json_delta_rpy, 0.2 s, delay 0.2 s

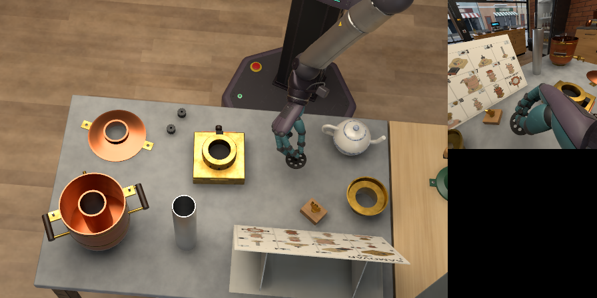R 532 165 925, 34 56 -76, 85 -52 0, 4, tips 15 36 124, 23 54 125, 6 57 125, -10 43 56, -22 42 51. Base. Camera 1344 281 2571, -40 -16 -90, -44 90 3

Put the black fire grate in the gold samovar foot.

{"arm": {"position": {"x": 13.9, "y": -46.4, "z": 1.9}, "rotation": {"roll": -0.7, "pitch": 0.2, "yaw": -0.3}, "grip": 0.00}}
